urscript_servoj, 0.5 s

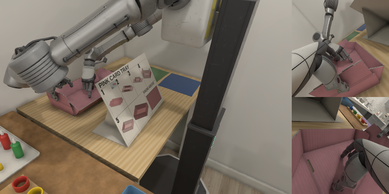R joints 54 5 -83 28 -61 59 71, 542 87 18, 0 1 -100, -52 85 1, 53, tips 11 3 134, 16 97 136, 7 47 79, -11 44 70. L joints 26 55 -42 84 123 -60 -90, 528 278 111, 1 -38 -93, -2 93 -38, 52, tips 11 -6 134, 16 -102 135, 7 -47 81, -11 -43 72. Torso joints 941. Base. Camera -196 785 630, 40 -74 -54, -86 -51 7
servoj([0.9452, 0.0821, -1.4478, 0.4911, -1.0704, 1.0331, 1.2368]) # right
rq_move(125) # right
set_thumb([0.011, 0.003, 0.134]) # right
set_index([0.016, 0.097, 0.136]) # right
set_middle([0.007, 0.047, 0.079]) # right
set_ring([-0.011, 0.044, 0.070]) # right
servoj([0.4582, 0.9622, -0.7396, 1.4629, 2.1536, -1.0543, -1.5745]) # left
rq_move(127) # left
set_thumb([0.011, -0.006, 0.134]) # left
set_index([0.016, -0.102, 0.135]) # left
set_middle([0.007, -0.047, 0.081]) # left
set_ring([-0.011, -0.043, 0.072]) # left
set_torso([0.941])
set_base([0.000, 0.000, 0.0000])

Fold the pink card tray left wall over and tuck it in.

servoj([0.9431, 0.0736, -1.4539, 0.4768, -1.0754, 1.0287, 1.2346]) # right
rq_move(120) # right
set_thumb([0.010, 0.003, 0.133]) # right
set_index([0.016, 0.100, 0.135]) # right
set_ring([-0.011, 0.044, 0.069]) # right
servoj([0.4535, 1.0366, -0.6915, 1.4693, 2.1890, -1.1274, -1.5757]) # left
rq_move(97) # left
set_thumb([0.010, 0.004, 0.133]) # left
set_index([0.016, -0.105, 0.135]) # left
set_base([0.000, 0.000, 0.0002])
